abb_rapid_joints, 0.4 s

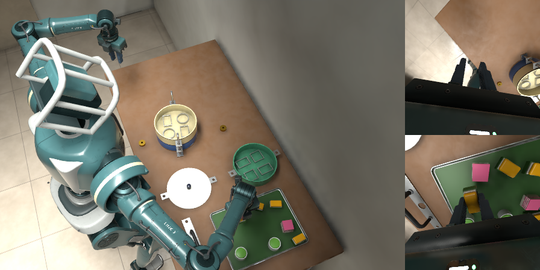R joints 85 86 -105 112 -98 71 -45, 353 -426 90, 1 0 -100, 95 -30 1, 26. L joints 122 84 -118 116 -85 92 -125, 364 398 227, 0 -1 -100, 41 -91 1, 28. Torso joints 409. Base. Camera -53 -742 1435, 32 42 -85, 78 -62 -1
T_ROB_R: MoveAbsJ [84.9,86.2,-104.7,111.8,-98.1,71.4,-45.5], vmax, fine, tool0;
T_ROB_R: g_MoveTo 26.0;
T_ROB_L: MoveAbsJ [122.5,84.0,-118.5,115.6,-85.1,92.0,-125.1], vmax, fine, tool0;
T_ROB_L: g_MoveTo 27.6;
Set_torso [408.7];
Set_base [0.0,0.0,0.0];

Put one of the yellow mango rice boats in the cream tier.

T_ROB_R: MoveAbsJ [90.8,73.8,-108.3,119.2,-99.0,74.5,-23.1], vmax, fine, tool0;
T_ROB_R: g_MoveTo 24.4;
T_ROB_L: MoveAbsJ [122.5,84.0,-118.4,115.6,-85.1,92.0,-125.1], vmax, fine, tool0;
